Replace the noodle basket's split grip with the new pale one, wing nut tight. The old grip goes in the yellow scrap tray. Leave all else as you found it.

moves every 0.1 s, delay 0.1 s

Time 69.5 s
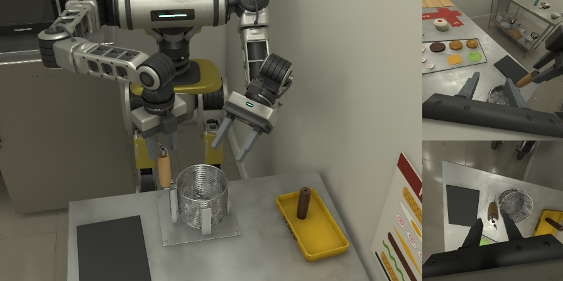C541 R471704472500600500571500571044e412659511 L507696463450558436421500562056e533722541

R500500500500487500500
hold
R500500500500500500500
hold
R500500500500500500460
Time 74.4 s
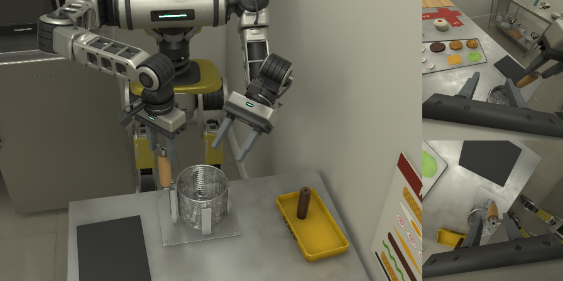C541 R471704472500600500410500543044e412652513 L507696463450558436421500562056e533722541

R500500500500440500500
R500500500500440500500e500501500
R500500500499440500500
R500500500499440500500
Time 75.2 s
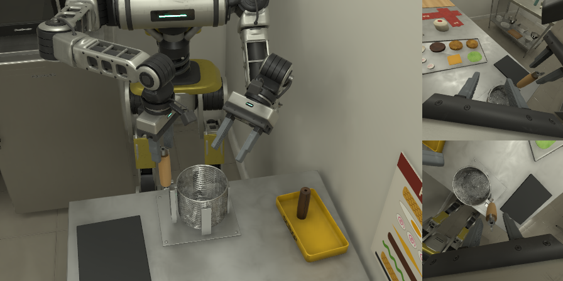C541 R471704472500600500478500403044e412655512 L507696463450558436421500562056e533722541

R500500499500440500500
R500500500500440500500
R500500500500440500500
R500500500500440500500
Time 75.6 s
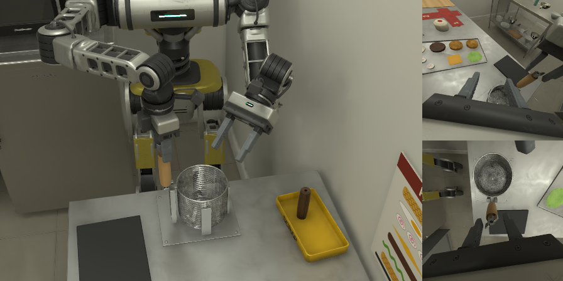C541 R471704472500600500562500422044e412657512 L507696463450558436421500562056e533722541

R500501500500440500500
R500501500500440500500
R500500500500440500500
R500499500500440501500
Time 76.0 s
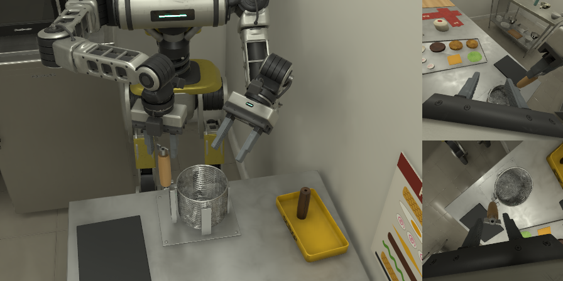C541 R471704472500600500600500500044e412659512 L507696463450558436421500562056e533722541

R500500500500440500500
R500500500500445500500
R500500500500458500500
R500500500500472500500
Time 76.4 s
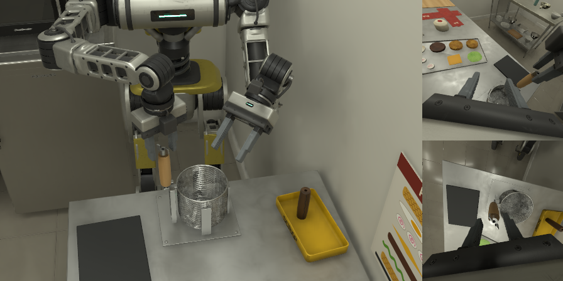C541 R471704472500600500571500570044e412660511 L507696463450558436421500562056e533722541

R500500500500487500500
hold
R500500500500500500500
hold
R500500500500500500460
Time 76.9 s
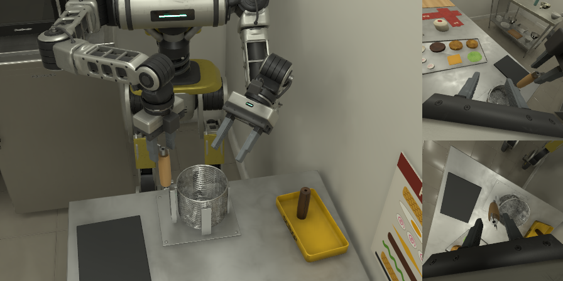C541 R471704472500600500562500578044e412660511 L507696463450558436421500562056e533722541

R500500500500500500460
R500500500500500500467
hold
R500500500500509500500
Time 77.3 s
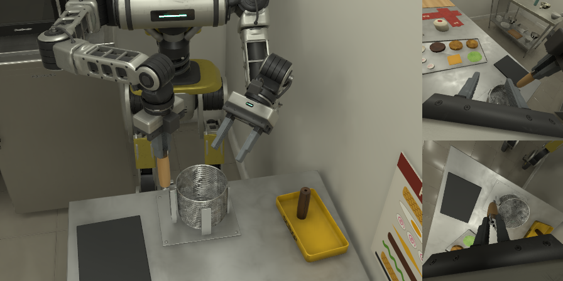C541 R471704472500600500562500578015e412660511 L507696463450558436421500562056e533722541

R500500500500532500500e499496501
R500500500500552500500
R500500500500559500500
R500500500499560500500
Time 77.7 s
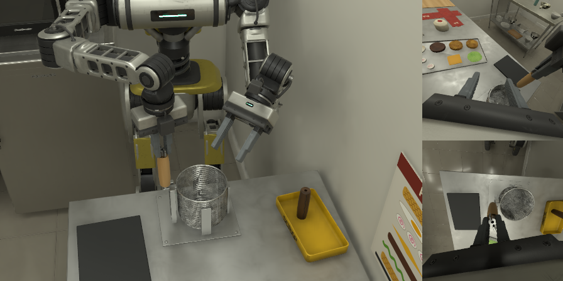C541 R471704472500600500597500525015e412659512 L507696463450558436421500562056e533722541

R501500500499560500500
R500500499500560500500
R500501499500560500500
R500501500500560500500
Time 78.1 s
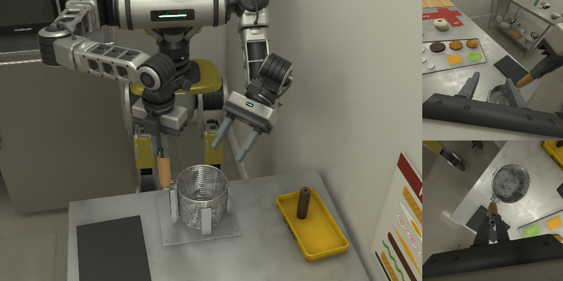C541 R471704472499600500580501440015e412658512 L507696463450558436421500562056e533722541

R501501500500560500500
R501501500500560500500e499494502
R501501500499560500500
R501501500499560500500
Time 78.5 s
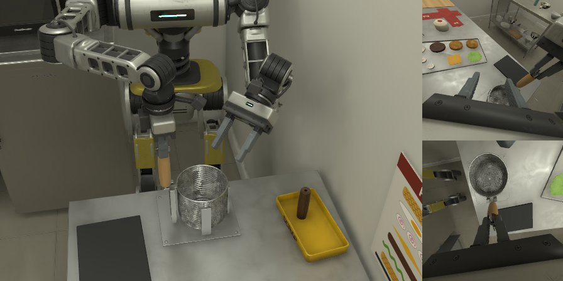C541 R471704472499600501503501400015e413656512 L507696463450558436421500562056e533722541

R500501499500560500500
R500501499500560499500
R500501499499560500500
R500501499499560500500
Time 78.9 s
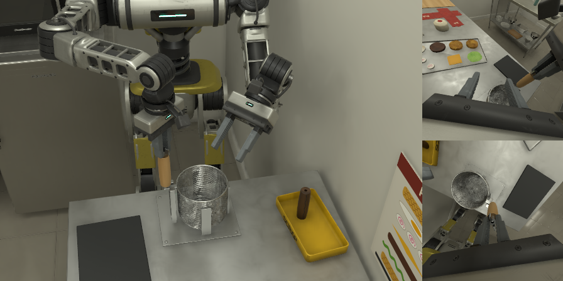C541 R471704472500600501424501435015e412654512 L507696463450558436421500562056e533722541

R500501499500560500500
R500501499500560500500
R500501499500560500500
R500501499500560500500
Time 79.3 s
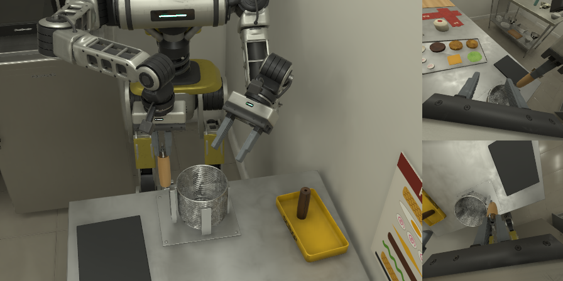C541 R471704472500600501402500519015e412653513 L507696463450558436421500562056e533722541

R500501499500560500500e501492502
R500501499500560500500
R500501499500560500500
R500501499500560500500
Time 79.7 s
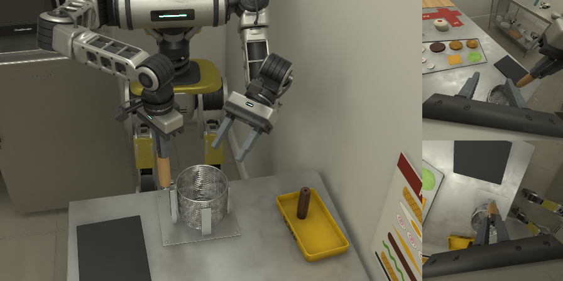C541 R471704472501600501454500589015e412650514 L507696463450558436421500562056e533722541

R501500499499560501500
R501500499499555501500
R500500499500543500500
R500501499500529499529
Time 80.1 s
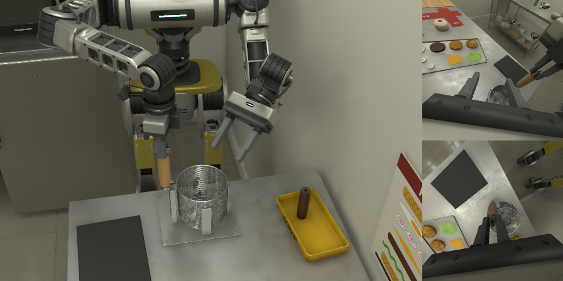C541 R471704472500600500530500595015e413648514 L507696463450558436421500562056e533722541

R500501499499514500500
R500500500
hold
R500500501500490500500
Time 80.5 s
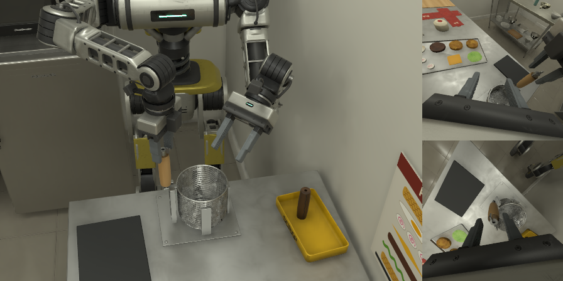C541 R472704472500600499542501591044e413647514 L507696463450558436421500562056e533722541

R500500500500467500500
R500500500500448500500
R500500500500441500500
R500500500500440500500
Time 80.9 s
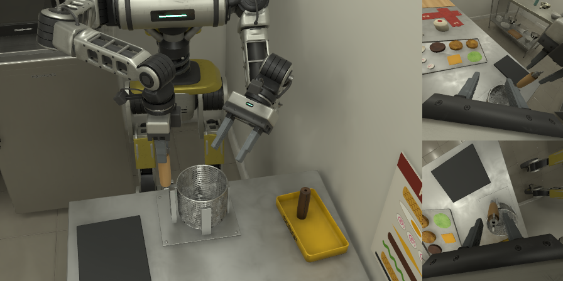C541 R471704472500600499477501597044e412649514 L507696463450558436421500562056e533722541

R500500500500440500500
R500500500500441500500
R500500500500441500500
R500500500500440500500
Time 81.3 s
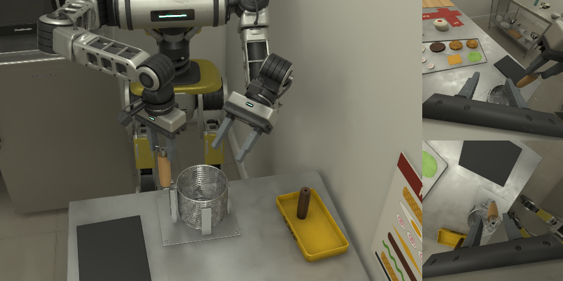C541 R472704472501600500410500544044e412652513 L507696463450558436421500562056e533722541

R500500500500440500500
R499500500500440500500
R500500500500440500500
R500500500500440500500e501500500
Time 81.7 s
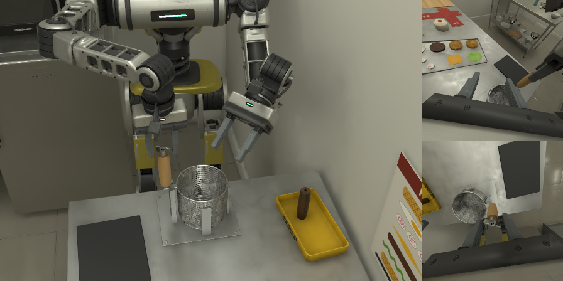C541 R471704472500600501410501457044e412655512 L507696463450558436421500562056e533722541

R500500500499440500500
R500499500499440500500
R500500500500440500500
R500500500500440500500
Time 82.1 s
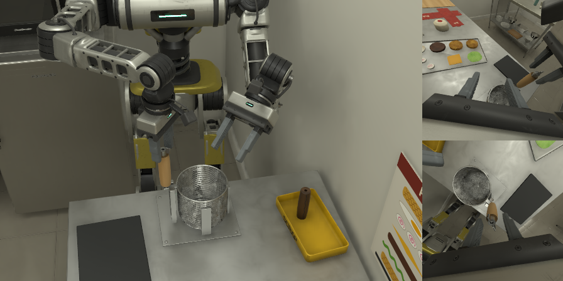C541 R471704472500600500478500403044e412655512 L507696463450558436421500562056e533722541

R500501500500440500500
R500500500500440500500
R500500500500440500500
R500500500500440500500
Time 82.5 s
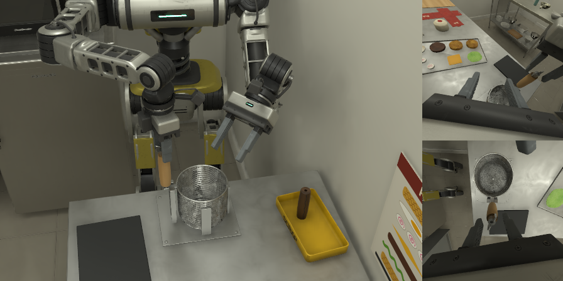C541 R471704472500600500562500422044e412657512 L507696463450558436421500562056e533722541

R500500500500440500500
R500500500500440500500
R500500500500440501500
R500500500500441501500
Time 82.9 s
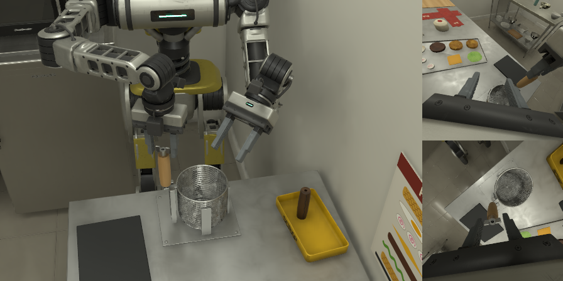C541 R471704472500600500600500500044e412659512 L507696463450558436421500562056e533722541

R500500500500441500500
R500500499500445500500
R500500499500457500500
R500500500500472500500
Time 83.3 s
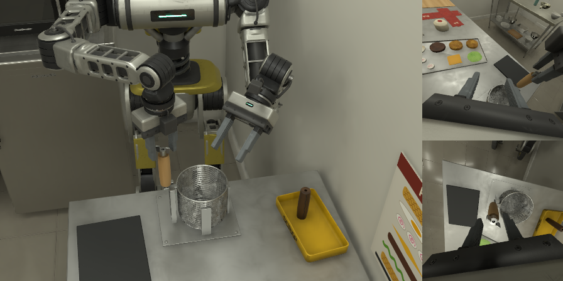C541 R471704472500600500571500571044e412660511 L507696463450558436421500562056e533722541

R500500500500487500500
hold
hold
R500500501500500500460
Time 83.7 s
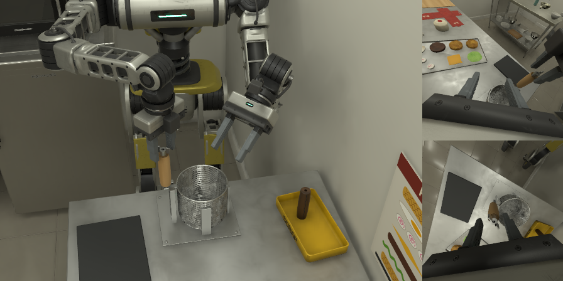C541 R471704472500600500562500578044e412660511 L507696463450558436421500562056e533722541

R500500501500500500460
R500500500500500500460
R500500499500500500493
R500500500500502500493
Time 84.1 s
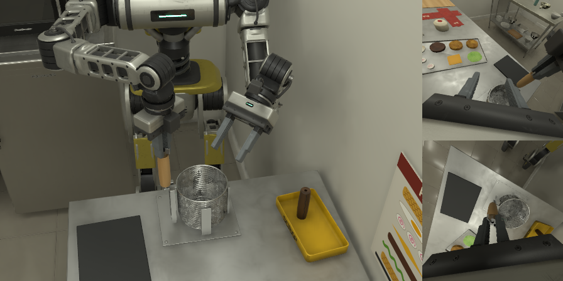C541 R471704472500600500562500579014e412660511 L507696463450558436421500562056e533722541

R500500500500520500493
R500500500500544500500
R500500500500557500500e500494501
R500500500500559500500
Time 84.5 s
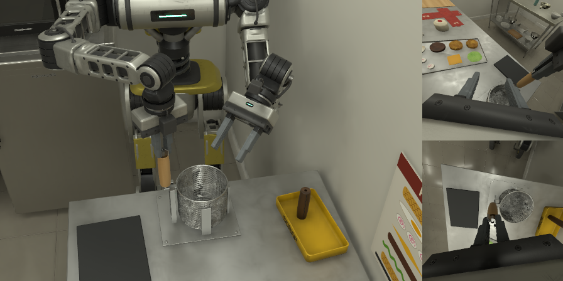C541 R471704472500600500594500535014e412659512 L507696463450558436421500562056e533722541

R500500500500560500500
R500500500500560500500
R500500500500560500500
R500500500500560500500
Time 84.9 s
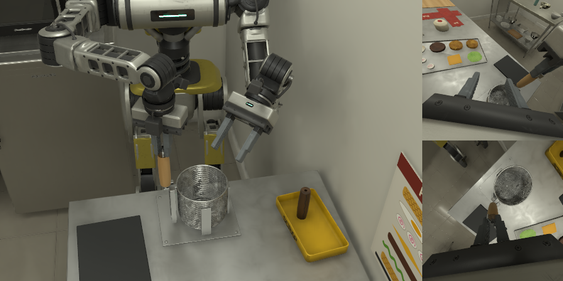C541 R471704472499600501586501449014e412658512 L507696463450558436421500562056e533722541

R500500500499560500500
R500500500499560500500
R500500499500560500500
R500500499500560500500
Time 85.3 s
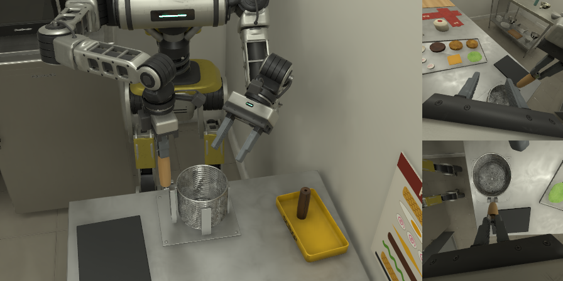C541 R471704472500600501514501401014e412657512 L507696463450558436421500562056e533722541

R500500500499560500500
R500500500499560500500
R500500499500560500500e499493502
R500500499500560500500
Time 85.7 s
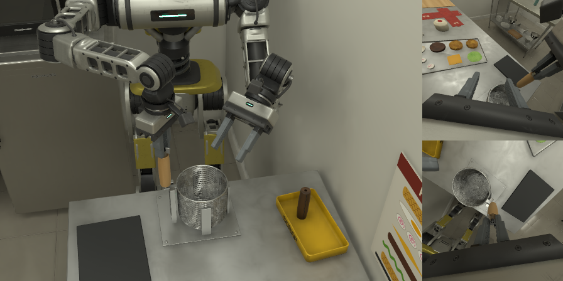C541 R471704472500600501432501427014e412655512 L507696463450558436421500562056e533722541

R500500499499560500500
R500500499499560500500
R500500499500560500500
R500500500500560500500
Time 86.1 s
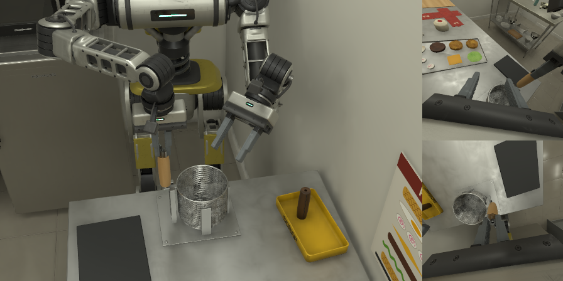C541 R471704472501600501400500508014e412653513 L507696463450558436421500562056e533722541

R500500500499560500500
R500500500500560500500
R500500499500560500500
R501500499500560500500
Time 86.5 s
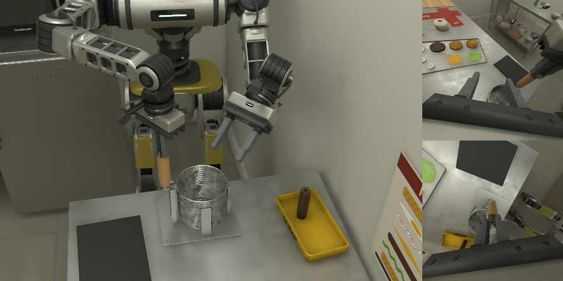C541 R471704472500600500444500583014e412651513 L507696463450558436421500562056e533722541

R500500500500560500500e503491502
R500500500500560500500
R500500500499550500500
R500500500499536500530
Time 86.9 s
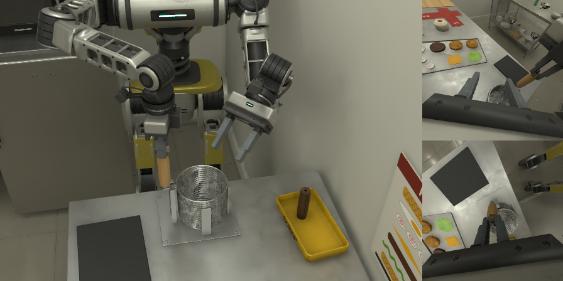C541 R471704472500600500525500597014e413648514 L507696463450558436421500562056e533722541

R500500499500520500500
hold
hold
R500500501500498500500
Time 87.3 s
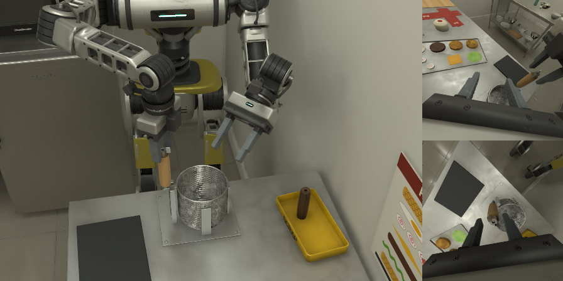C541 R471704472500600500541500591044e413647514 L507696463450558436421500562056e533722541

R500500500500480500500
R500500500500456500500
R500500500500443500500
R500500500500441500500
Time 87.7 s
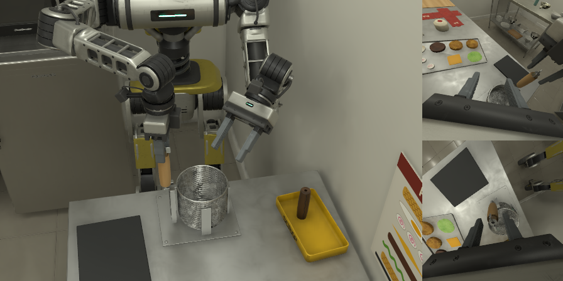C541 R471704472500600500489500599044e413649514 L507696463450558436421500562056e533722541

R500500500499440500500
R500500500500440500500
R500499500500440500500
R500500500500440500500
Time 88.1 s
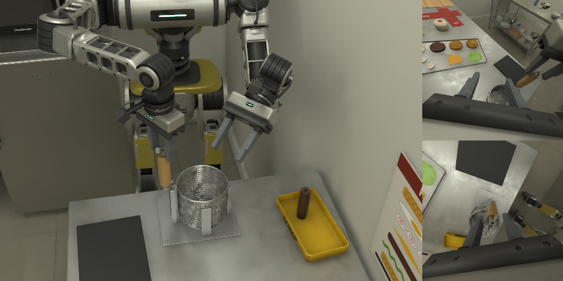C541 R471704472500600500415500553044e412652513 L507696463450558436421500562056e533722541

R500500500500440500500
R500500500500440500500
R500500500499440500500
R500500500500441500500
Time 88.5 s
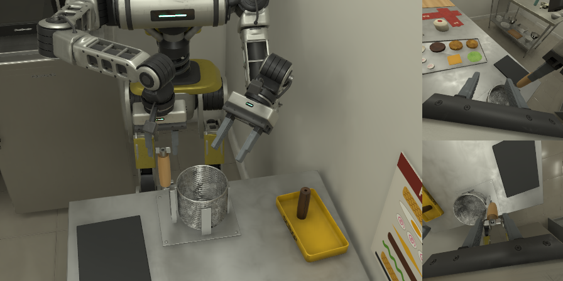C541 R471704472500600500406500467044e412654512 L507696463450558436421500562056e533722541

R500500500500448500500
R501500500500458500500
R500500500500474500500
hold
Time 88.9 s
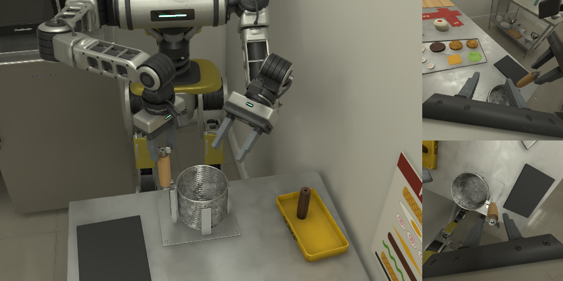C541 R472704472500600500442500418044e412656512 L507696463450558436421500562056e533722541

hold
R500500500500500500460
R500500500500500500460
R500500500500500500465
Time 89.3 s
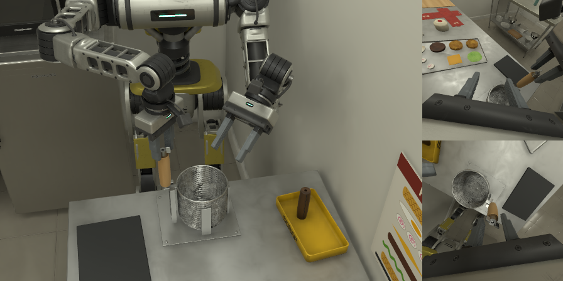C541 R472704472500600500444500417014e412656512 L507696463450558436421500562056e533722541

hold
R500500500500502500500
R500500499500519500500
R500500499500541500500e500494502
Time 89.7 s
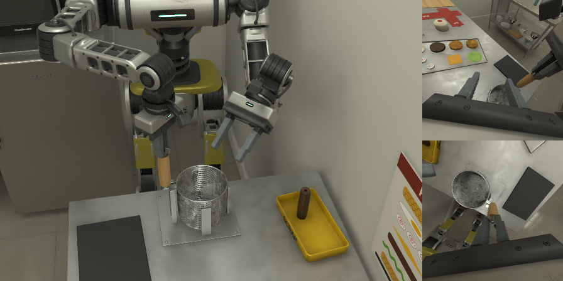C541 R471704472500600500435500424014e412655512 L507696463450558436421500562056e533722541

R500500499500553500500
R500500500500555500500
R500500500499555500500
R500500499499555500500
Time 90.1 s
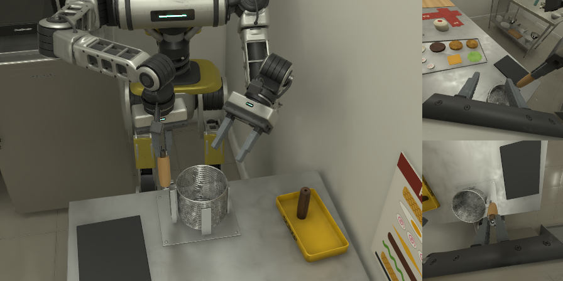C541 R471704472500600500400500494014e412653513 L507696463450558436421500562056e533722541

R500500499500549500500
R500500499500540500500
R500500499499535500500
R500500499499534500500
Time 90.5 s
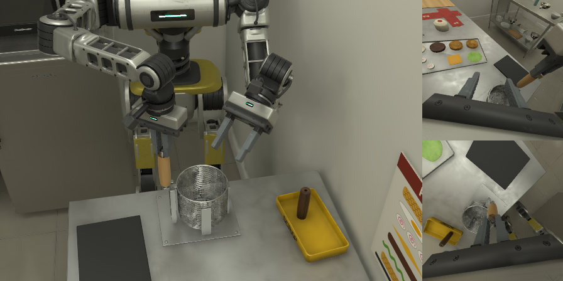C541 R471704472500600500416500554014e412652513 L507696463450558436421500562056e533722541

R500500499499534500500
R500500499500534499500
R500500499500534499500
R500500499500534499500
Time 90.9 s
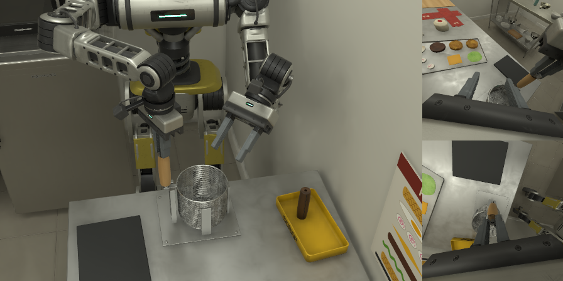C541 R471704472500600500450500587014e413651513 L507696463450558436421500562056e533722541

R500500499499525500500
R500500498499513500500
hold
R500500498499504499500
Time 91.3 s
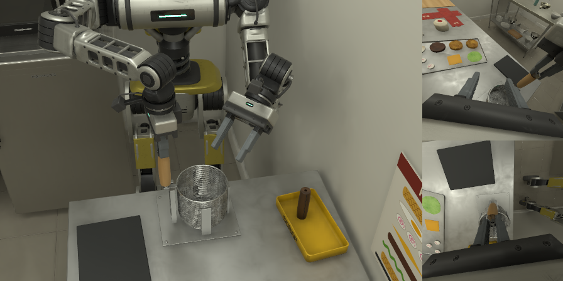C541 R471704472499600500469500595015e413650514 L507696463450558436421500562056e533722541

R500500499499505499500
hold
hold
R500500499499503500529
